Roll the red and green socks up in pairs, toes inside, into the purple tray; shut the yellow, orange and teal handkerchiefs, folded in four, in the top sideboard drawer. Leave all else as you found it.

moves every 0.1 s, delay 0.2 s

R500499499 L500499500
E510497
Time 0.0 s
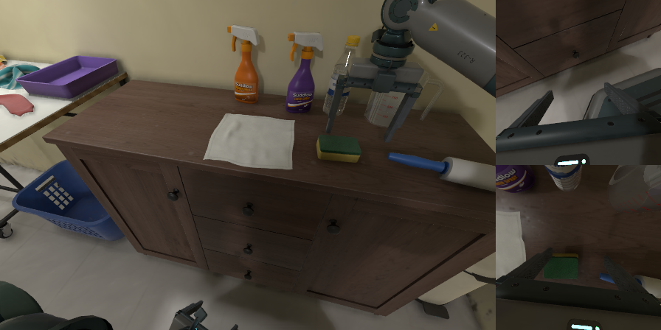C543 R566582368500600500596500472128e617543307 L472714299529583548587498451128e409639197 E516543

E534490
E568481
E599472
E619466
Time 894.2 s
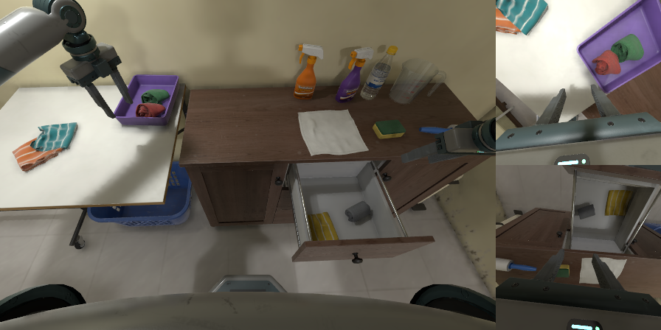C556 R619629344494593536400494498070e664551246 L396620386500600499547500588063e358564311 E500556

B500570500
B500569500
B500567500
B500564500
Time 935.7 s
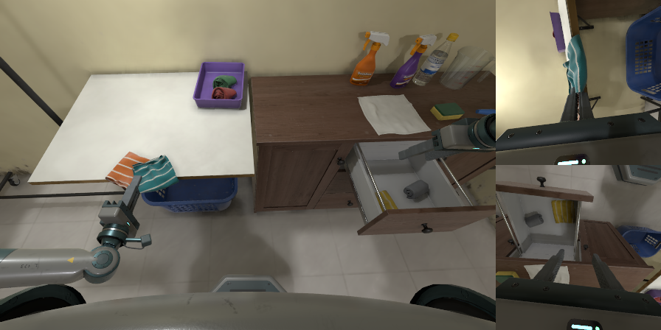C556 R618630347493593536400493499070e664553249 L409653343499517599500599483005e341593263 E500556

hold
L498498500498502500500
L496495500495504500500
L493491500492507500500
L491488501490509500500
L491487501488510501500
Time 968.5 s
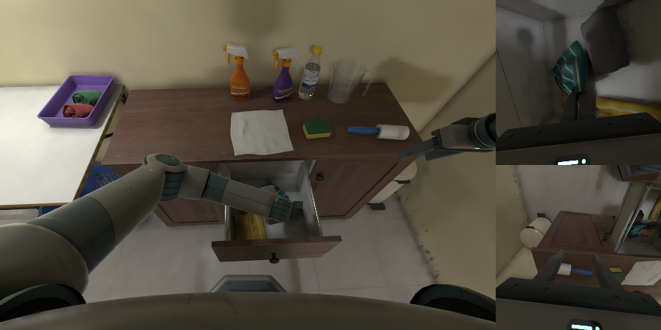C556 R617629346493593536400493499070e663553248 L512713349489587548519549415007e443618322 E500556

L500494495495500499512e498493505
L500493494494500499500
L500493494494500499509
L501493494494500498500
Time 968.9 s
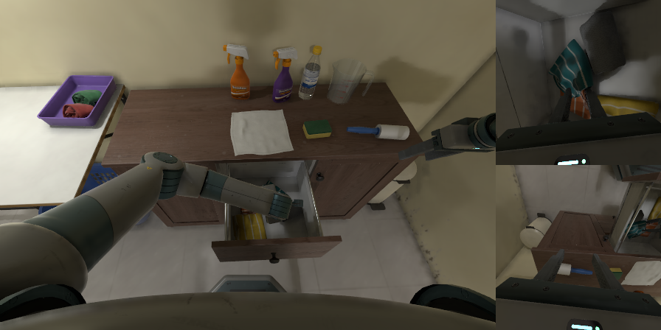C556 R617630346493593536400493499070e663553248 L513711347491590543519544412043e441616323 E500556

L501492494494500498509
L501492493494500498500
L501493493494500499504
L500494494495500499500
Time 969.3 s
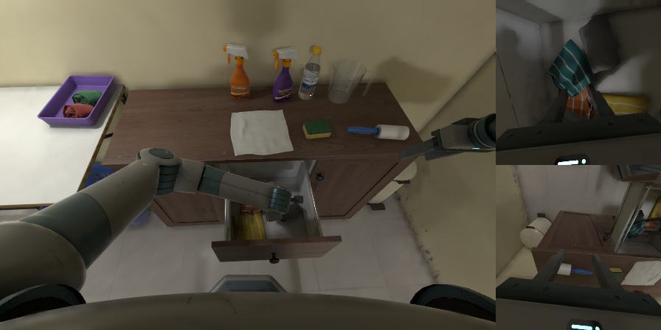C556 R617630346493593536400493499070e663553248 L513709345492593536520537409056e439615325 E500556

L500495495496500499500
hold
hold
hold
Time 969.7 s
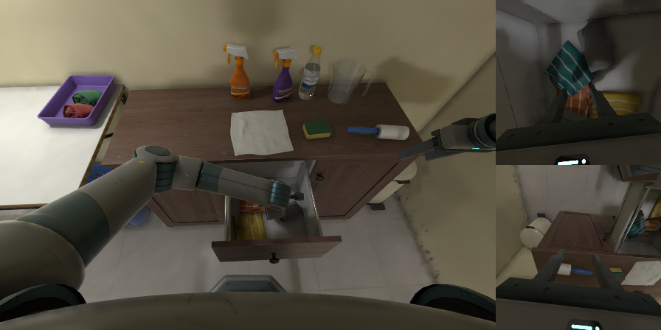C556 R617630346493593536400493499070e663553248 L513707344493595532520533408056e438614326 E500556

L499492499498501500505
L499485498496502499500
L499474497494503499500
L498467496493503499500
L497462495493503499500e489477515
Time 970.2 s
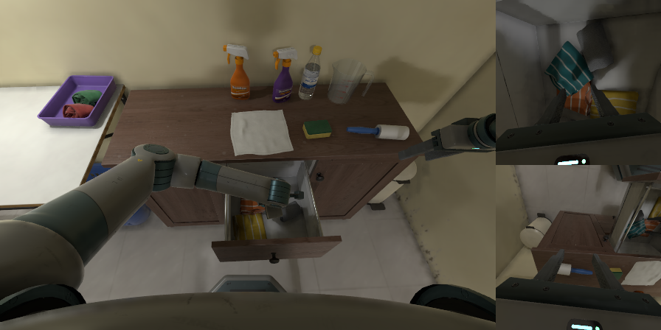C556 R617630346493593536400493499070e663553248 L513704344494596529519530406061e436611327 E500556

L495460495493503499500
L493460495494503499500
L492460495495503499503
L490460496495504499500
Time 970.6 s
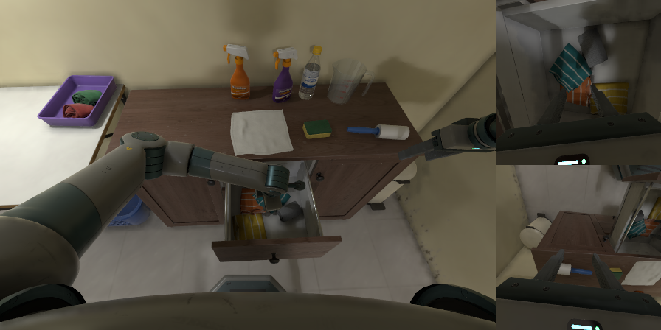C556 R617630346493593536400493499070e663553248 L512691342497598521516522404061e432603332 E500556

L488461496495504500500
L486462498495503500500
L484463497496502500500
L480464498497502500500e480476508
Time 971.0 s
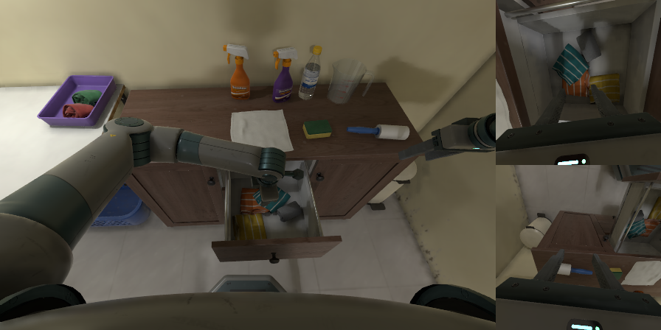C556 R618630346493593536400493499070e663553248 L509678341498599516512516402064e426596336 E500556

L477466498498502500503
L474467499498502500500
L473469499
L471471500498501500500
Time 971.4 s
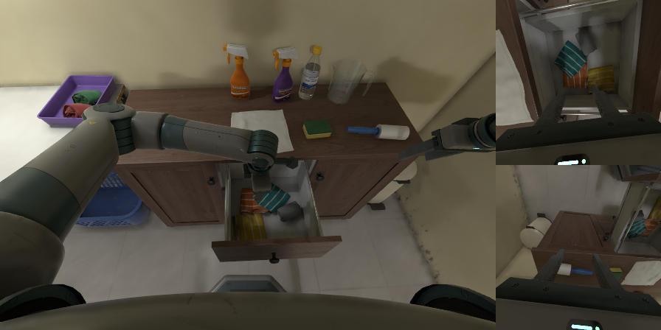C556 R618630346493593536400493499070e663553248 L502665341499599513509513401067e417588338 E500556

L470473500498501500500
L468474500498502500500
L467476500498502500505
L465477500
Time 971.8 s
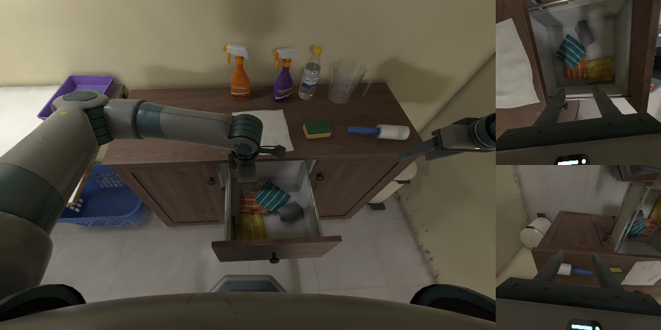C556 R618629346493593536400493499070e663553248 L493655341500599511508511401067e407581337 E500556

L464479500498501500500
L463481500
L464483500498502500500
L469486501
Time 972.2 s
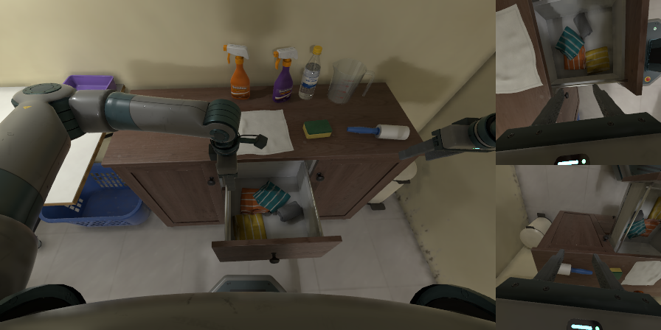C556 R618629346493593536400493499070e663553248 L481648341500600509506509401072e394576334 E500556

L476489500499501501503
L485494500
L493497500500500501497
L498499499500500500500
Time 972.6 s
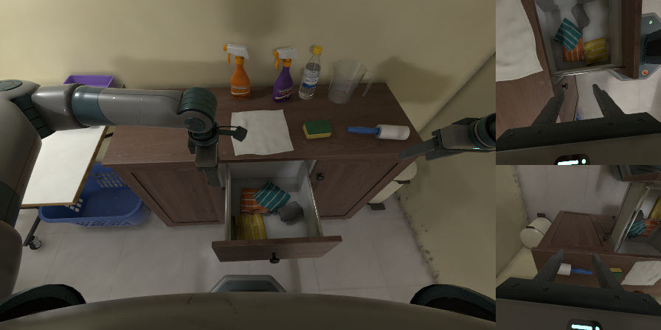C556 R618629346493593536400493499070e663553248 L471643342500600507504507400075e386572331 E500556

L499499499
hold
hold
hold
R499508498 L497499499
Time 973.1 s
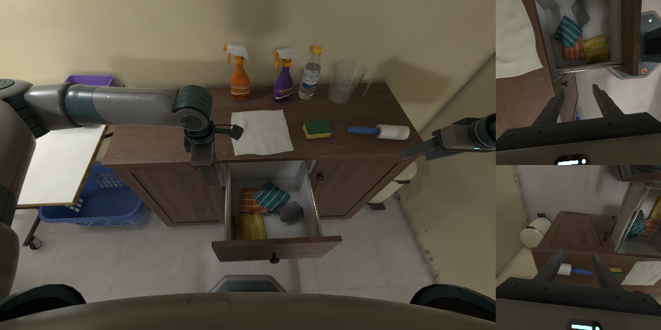C556 R618629346493593536400493499070e663553248 L470643342500600507504507400070e385572331 E500556

R498518497501500500503 L494498499
R497533495502500499500 L490496499501501500500
R496542491503500499495 L488495499501501500504
R494548488503499499500 L486495499501502500500
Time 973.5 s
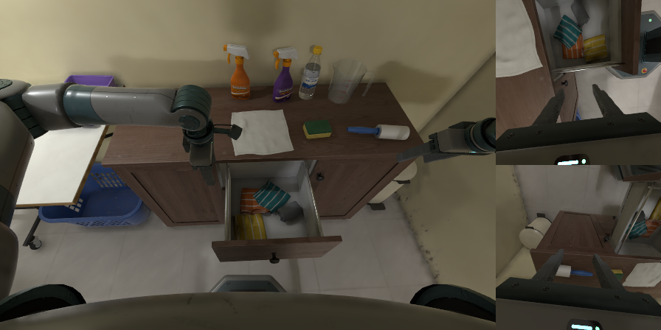C556 R618635346493593537400493499073e663554248 L468642342500600507504507400070e384571330 E500556

R493549484503499499495 L486495499500501500497e487492494
R492548481504499498500 L485495499500501500500
R491547478504500498500 L485495499501501500500
R490544474505500498500 L485496498
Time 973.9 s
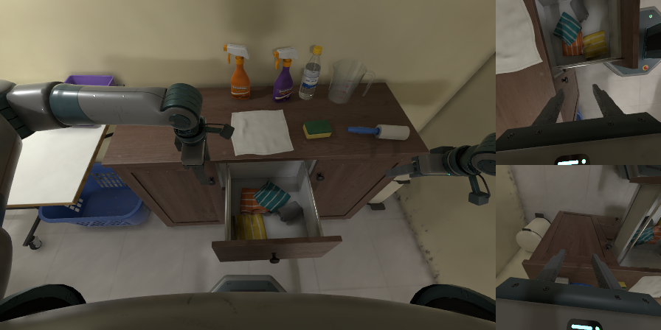C556 R616653341494591541400495498067e663558249 L464641342500600508502508400071e379569328 E500556

R489540470506500499500 L485495498501501500500
R488535464507499499500 L486495499
R487531460507499499497 L486495499500502500505
R487526457507499499507 L486495499
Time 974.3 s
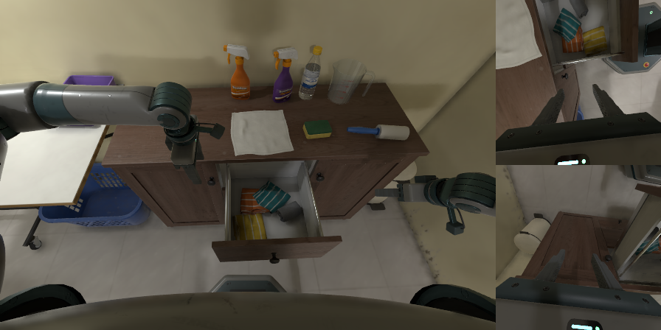C556 R613668332496588547400497498067e663561247 L459640342500600509501509400071e375568325 E500556

R486523455506500499500 L485495499501502500500
R485520454506500499500 L485495499
R483519454507499499500 L485495499501501500500
R482517454507499499500 L485495499
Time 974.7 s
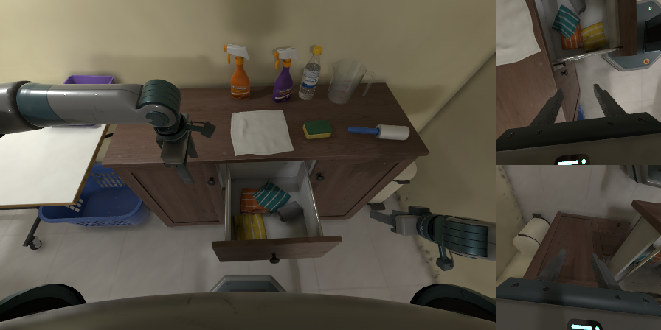C556 R608677316497585553400498497064e663564245 L454638342500600510499510400076e370566322 E500556

R479515454507499499500 L486495499501501500503
R475512456506500499503 L486495499
R470511459505500499500 L486495499501501500496
R464509462503500500495 L485495499500501500500
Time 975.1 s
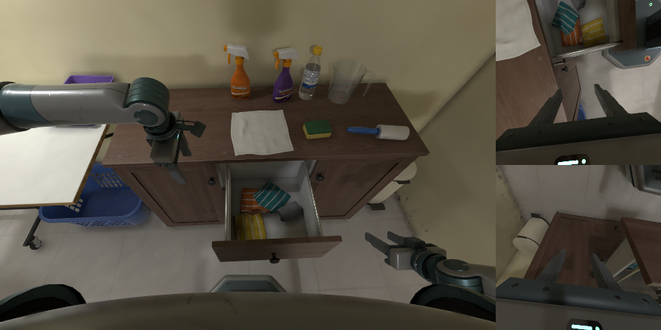C556 R601683301497580560400500496067e662571242 L449636342500599511498511401079e366565319 E500556

R460508465501500500494 L485495499500502500500
R457506468 L485495499
R454505472 L485495499501501500500
R451504476e480550494 L486495499501501500500
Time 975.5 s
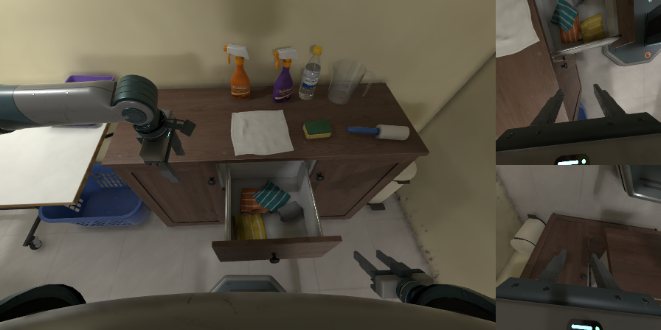C556 R588686288497579562400500496061e658584239 L444635342501599511496511401075e362563315 E500556

R449503481 L486495499501501500505
R448502488 L486495499501501500500
R447501494 L486495499501501500497
R446500497 L486495498
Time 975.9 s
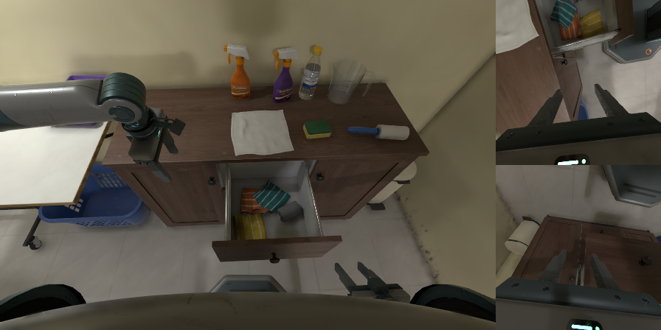C556 R571687281498579562400500496061e650602236 L440633342501599512495512401080e358562311 E500556

R445499499 L486495498501501500500
R445500500 L486495499
R446500500 L486495499501502500500
R446500500e451547502 L486495499
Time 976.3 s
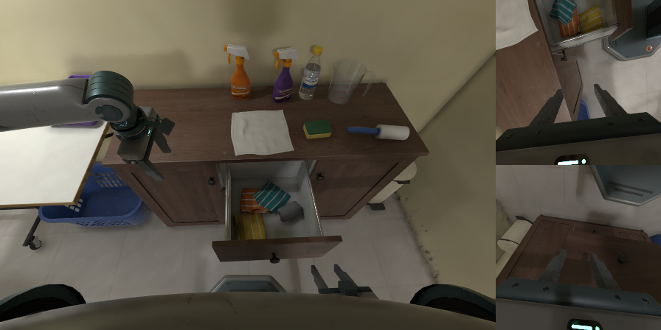C556 R552688281498579561400500496061e637621235 L435632342501599513494513401077e354561307 E500556

R446499500e448544503 L486495499500502500505
R446500500e446541503 L486495499
R448501501 L487495499501501500497
R456504503 L489495499
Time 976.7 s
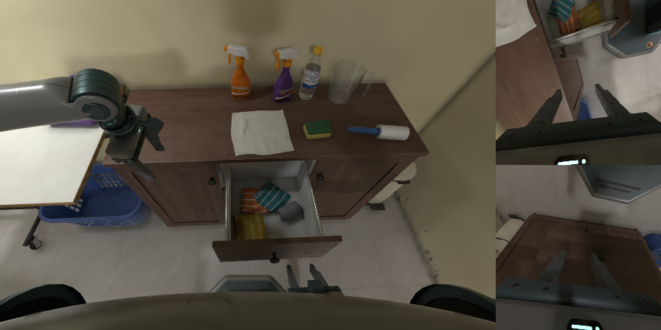C556 R533688281498579562400500496061e619638235 L430631342501599513492513401082e350559302 E500556

R467505505 L491496499
R481505504
hold
hold
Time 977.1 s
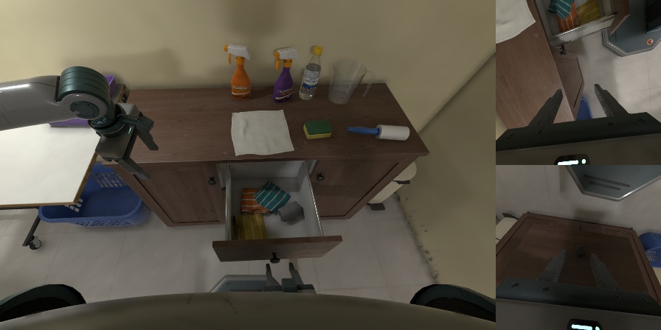C556 R520690283498579562400500496061e606646236 L427629342502599514491514401080e348559299 E500556

hold
hold
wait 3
R502500499 L502499499
L503499499
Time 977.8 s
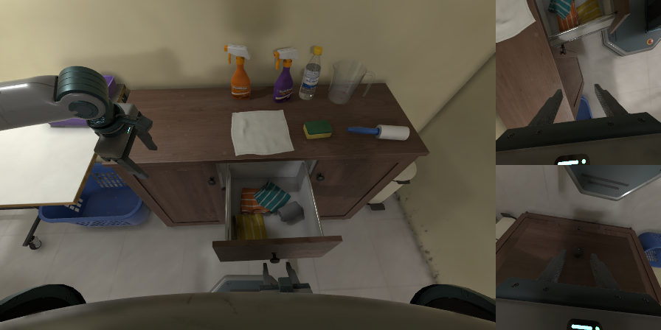C556 R520690283498579561400500496061e605646236 L427629342501599514491514401080e348559299 E500556

hold
hold
hold
R501502502500500500503
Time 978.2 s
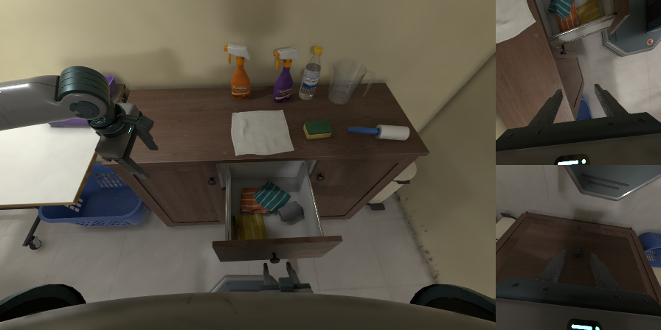C556 R520690283498579561400500496061e606646236 L427629342501599514491514401080e348559299 E500556

R501506505500500500494
R501511509
R500515511500500500491
R500517513
R500517513
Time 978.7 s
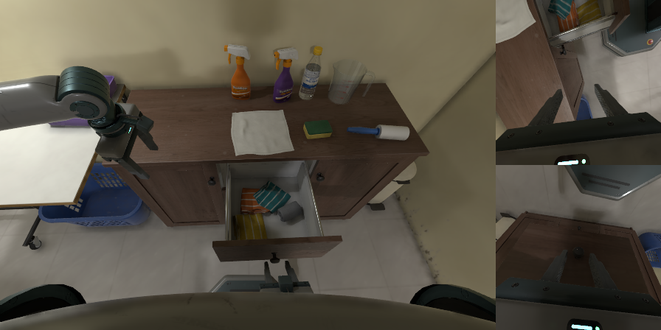C556 R520693285498579561400500496050e606646238 L427629342501599514491514401080e348559299 E500556

R500515511
R500511509
R500506505
R500503502500500500503
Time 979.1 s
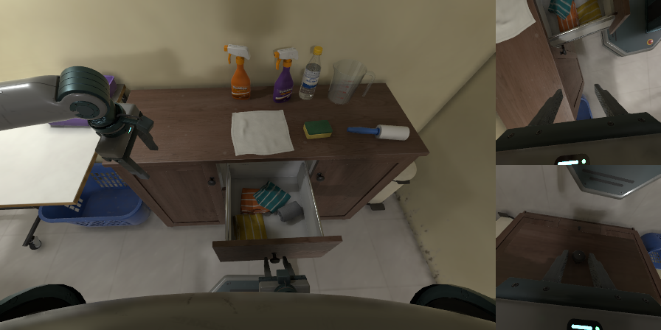C556 R520698290498579562400500496050e606646240 L427629342501599514491514401080e348559299 E500556

hold
R501499499500500500481
R501499499
hold
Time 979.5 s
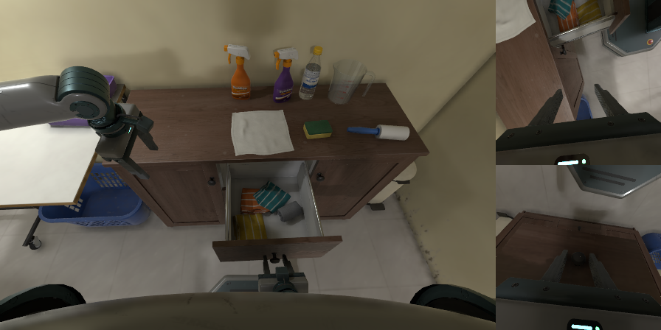C556 R520700291498579561400500496053e606646241 L427629342501599514491514401080e348559299 E500556

hold
R501500499500500500465
hold
hold
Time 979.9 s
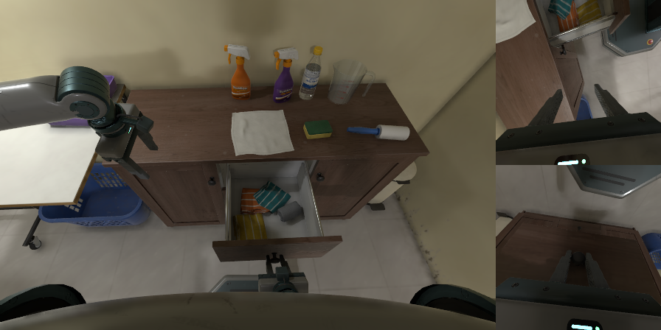C556 R520700291498579561400500496034e606646241 L427629342501599514491514401080e348559299 E500556

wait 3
R501500500
R501500501
R501500504
R501500507
R501500512
R501500516
R500499520
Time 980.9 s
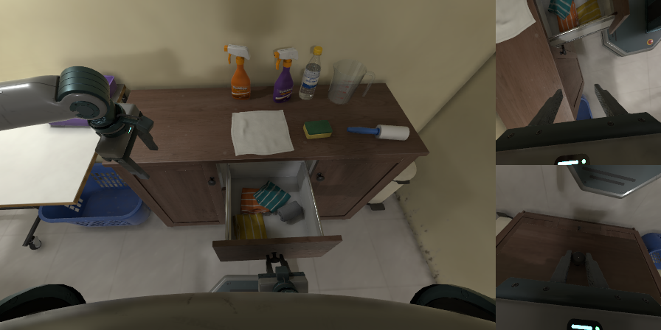C556 R520700292498579561400500496034e606646242 L427629342501599514491514401080e348559299 E500556

R500499523
R500499526
R500499529
R500499532
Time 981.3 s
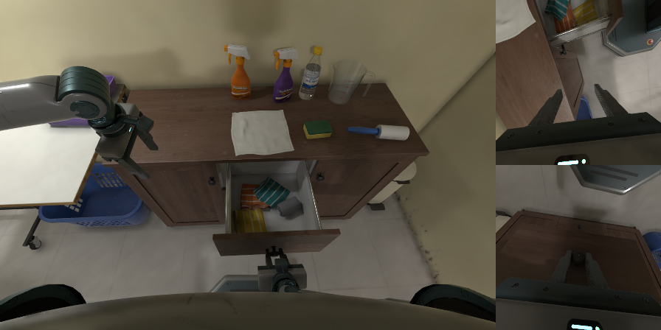C556 R519700298498579561400500496034e605646246 L427629342501599514491514401080e348559299 E500556

R500499533
R500499535
R500499536
R500499536
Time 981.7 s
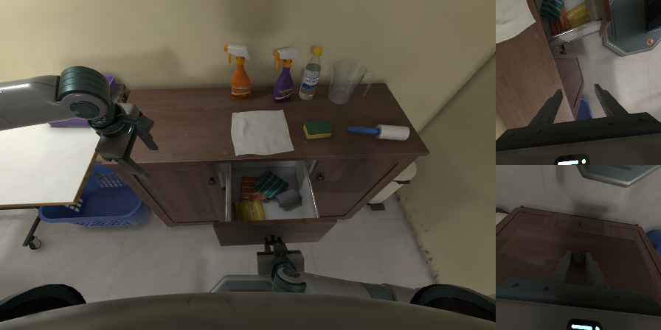C556 R519700309498580561400500496034e604646253 L427629342501599514491514401080e348559299 E500556

R500499537
R500499536
R500499537
R500499536
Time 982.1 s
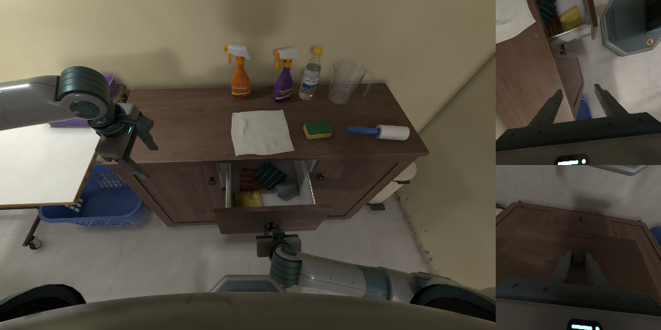C556 R518700321498580560400500496034e603645261 L427629342501599514491514401080e348559299 E500556

R500499536
R500499536
R500499537
R500499536
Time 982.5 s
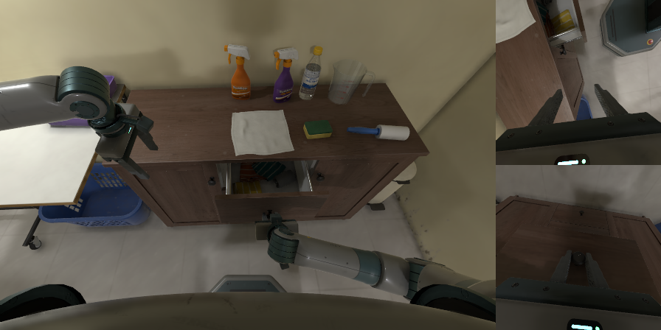C556 R518700332498580560400500496034e601644268 L427629342501599514491514401080e348559299 E500556

R500499536
R500499535
R500499533
R500499531
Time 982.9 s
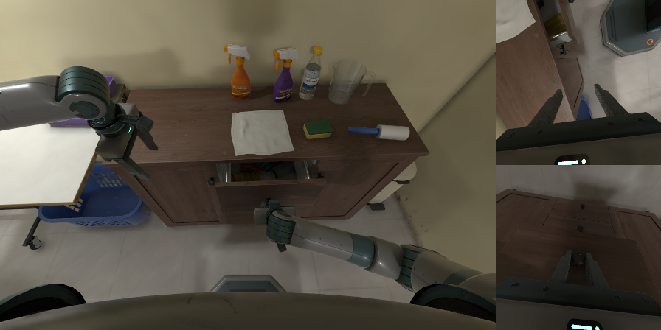C556 R518700344498580560400500496034e599642275 L427629341501599514491514401080e348559299 E500556

R500499529
R500499526
R500499524
R500499520
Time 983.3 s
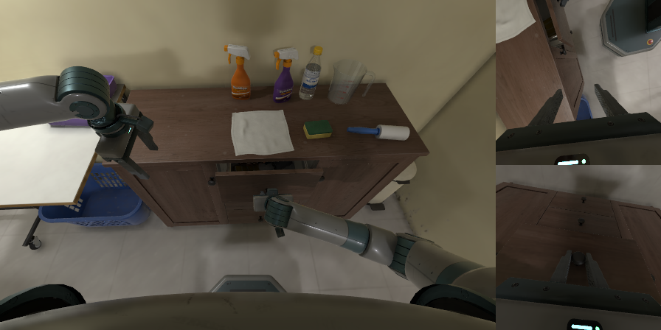C556 R517700354498580560400500496034e597641281 L427629341501599514491514401080e348559299 E500556

R500499517
R501499513
R501499510
R501499507
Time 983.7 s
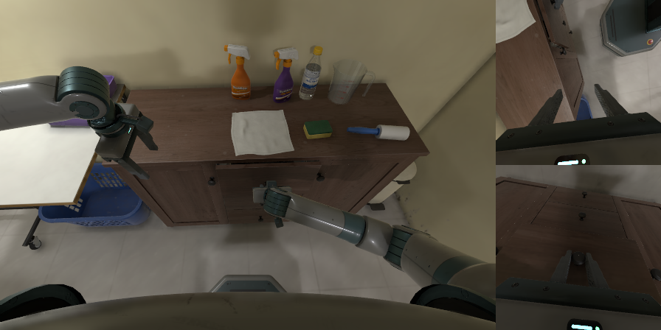C556 R517700360498580561400500496034e596639284 L427629341501599514491514401080e348559299 E500556

hold
hold
hold
hold
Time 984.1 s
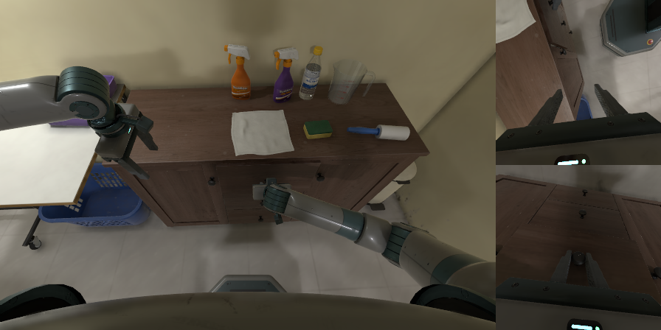C556 R517700362498580561400500496034e595639285 L427629341501599514491514401080e348559299 E500556

R501499504
R501499505
R501499506
R501498506
R501498506
R501498506
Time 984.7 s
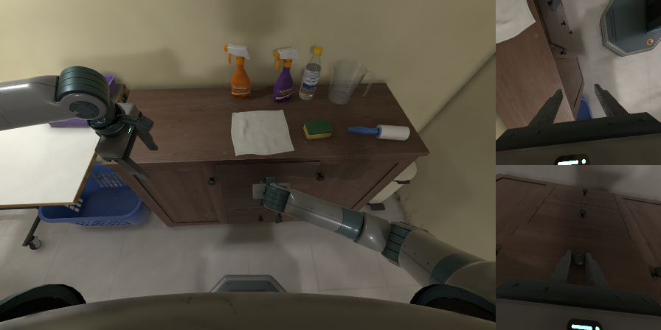C556 R517700363498579561400500496034e595639286 L427629341501599514491514401080e348559299 E500556

R501498506501500500500
R501498505
R501498504
R501498503
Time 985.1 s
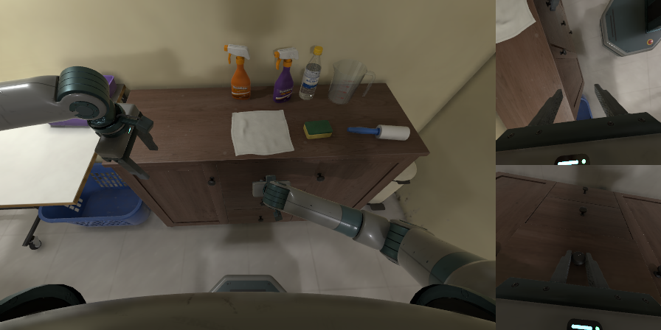C556 R517700365498579561400500496034e595639287 L427629341501599514491514401080e348559299 E500556

R501498503
R501498502
R501498502
R501498502
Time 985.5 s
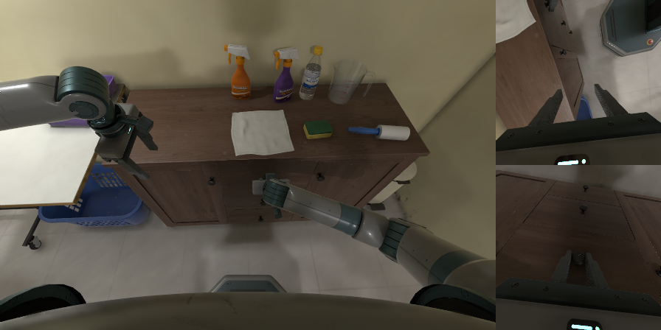C556 R517700367498579561400500496034e594638287 L427629341501599514491514401080e348559298 E500556

R501498504
R501498504
R501498505
R501498507
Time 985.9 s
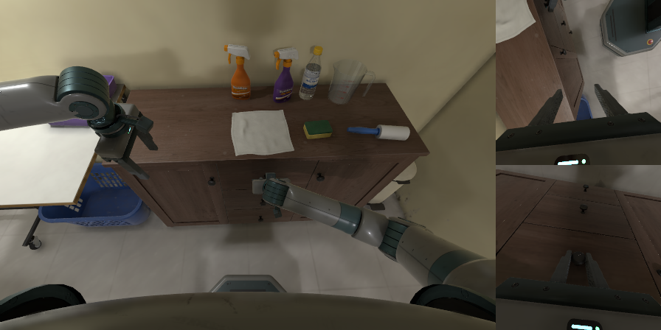C556 R517700367498579561400500496034e594638288 L427629341501599514491514401080e348559299 E500556

R501498508
R501499500500500500500
R501499500501500500500
hold
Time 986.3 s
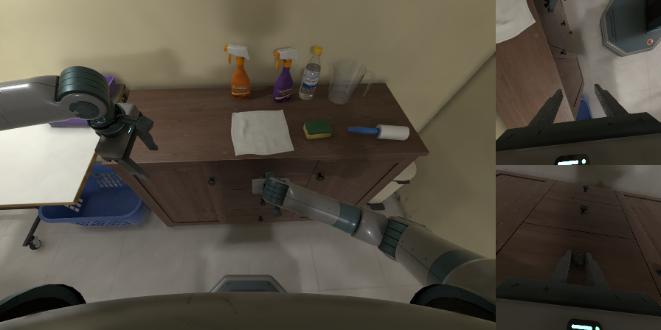C556 R517700368498580561400500496034e594638289 L427629341501599514491514401080e348559299 E500556

hold
hold
hold
R501498500501500500514
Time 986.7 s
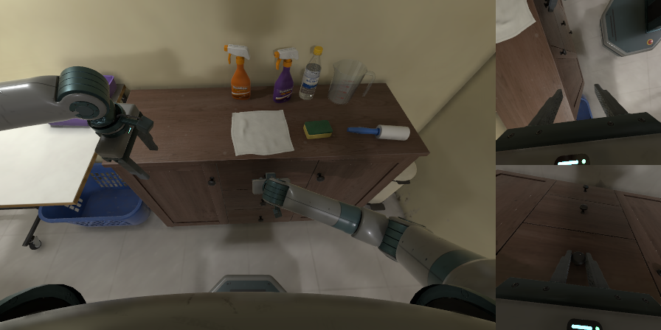C556 R517700367498579561400500496034e594638288 L427629341501599514491514401080e348559299 E500556

R501498500501500500512
hold
R500499499
R500499499500500500510
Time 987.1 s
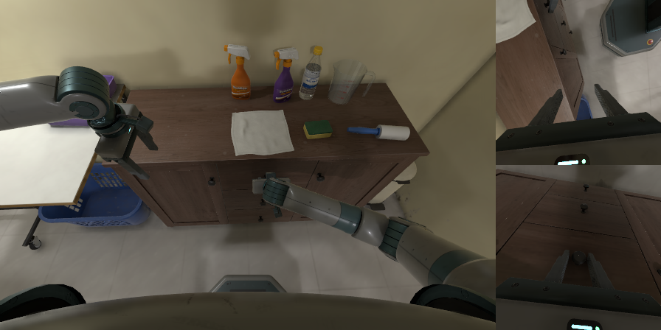C556 R517699367498579561400500496046e594638288 L427629341501599514491514401080e348559299 E500556

hold
hold
hold
hold
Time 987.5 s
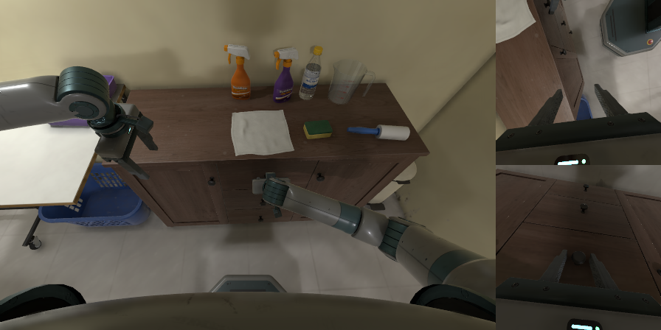C556 R517699367498579561400500496056e594638288 L427629341501599514491514401080e348559299 E500556

R501494494
R501489487501500501514
R502482478
R503476471500500500508
R505473468499500500500
R509473467499500500505
